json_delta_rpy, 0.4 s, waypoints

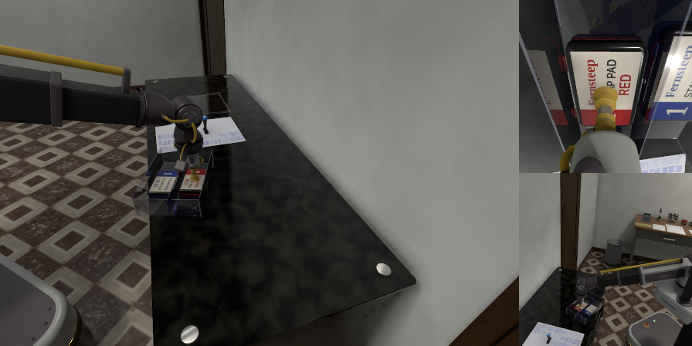R 420 559 16, 0 0 -100, -77 -64 0, 40. Camera 825 97 471, -33 74 -58, 90 43 3

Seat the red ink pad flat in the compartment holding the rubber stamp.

{"arm": {"position": {"x": 0.0, "y": 0.1, "z": 10.5}, "rotation": {"roll": 0.0, "pitch": 0.1, "yaw": 0.0}}}
